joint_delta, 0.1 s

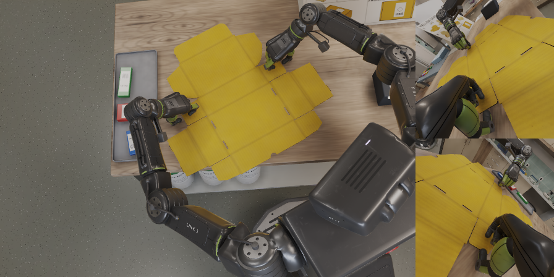R joints 69 30 -75 50 115 -71 -80, 577 -163 862, -1 8 -100, 2 100 8, 14, tips 17 27 106, 17 67 108, 6 43 75, -10 40 67, -22 39 59. L joints 57 29 -46 54 92 -82 -77, 569 196 864, 1 -7 -100, -4 100 -7, 14, tips 17 -26 107, 17 -67 108, 6 -43 75, -10 -40 66, -21 -39 59. Torso joints 436. Base. Camera 9 262 2179, 33 -7 -94, -47 -88 -10

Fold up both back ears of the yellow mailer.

R500500500500500500500499t500500500i500500500m500500500r500500500l500500500 L497499500500499503498501t500500500i499500500m500500500r500500501l500500500 B500500500
